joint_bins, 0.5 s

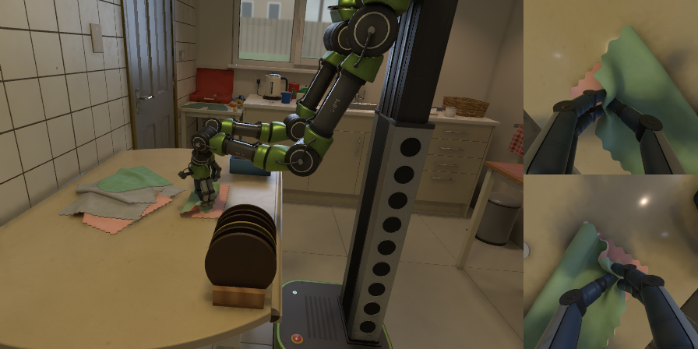R joints -12 17 79 12 -76 146, 563 -117 813, -20 -21 -96, -68 -67 29, 0, tips 0 0 144, 12 9 149, -12 15 143. L joints -17 15 81 11 -76 152, 543 78 812, -20 20 -96, 68 -67 -29, 0, tips 0 2 145, 12 -9 147, -12 -10 147. Torso joints 656. Base. Camera 305 1119 1342, 3 -93 -36, -100 -6 6

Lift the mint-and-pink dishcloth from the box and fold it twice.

128 122 134 132 130 121 0 128 128 128 128 128 128 128 128 128 129 123 132 130 132 130 0 128 128 128 128 128 128 128 128 128 128 128 128 128
